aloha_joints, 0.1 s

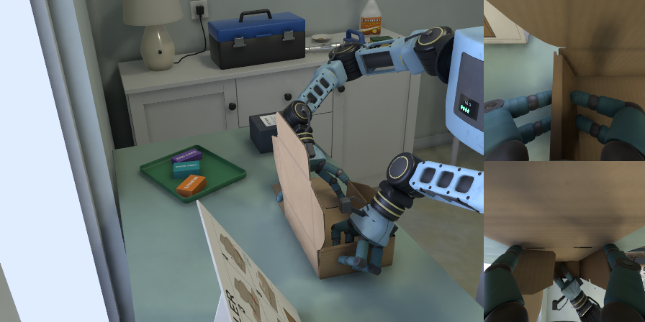R joints 56 65 -74 109 -63 49 25, 431 -120 26, 3 77 -64, -100 5 0, 112, tips 18 -68 129, 19 65 131, -19 84 120, -19 -95 112. L joints 89 41 -110 123 -141 71 2, 483 103 18, 60 -3 -80, -7 -100 -2, 14, tips 19 13 106, 19 -17 106, -19 -15 106, -19 21 106. Torso joints 612. Base. Camera 841 806 661, -22 -86 -46, -96 27 -6
[1.551, 0.717, -1.918, 2.147, -2.461, 1.244, 0.031, 0.12, 0.019, 0.013, 0.106, 0.019, -0.017, 0.106, -0.019, -0.015, 0.106, -0.019, 0.021, 0.106, 0.972, 1.134, -1.291, 1.896, -1.102, 0.862, 0.438, 1.00, 0.018, -0.068, 0.129, 0.019, 0.065, 0.131, -0.019, 0.084, 0.120, -0.019, -0.095, 0.112, 0.612, 0.000, 0.000, 0.000]

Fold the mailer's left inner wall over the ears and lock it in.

[1.553, 0.739, -1.914, 2.164, -2.484, 1.240, 0.047, 0.14, 0.019, 0.014, 0.106, 0.019, -0.018, 0.106, -0.019, -0.015, 0.106, -0.019, 0.021, 0.106, 0.971, 1.132, -1.294, 1.894, -1.111, 0.859, 0.436, 1.00, 0.019, -0.068, 0.129, 0.019, 0.067, 0.131, -0.019, 0.082, 0.121, -0.019, -0.092, 0.115, 0.611, 0.000, 0.000, 0.000]
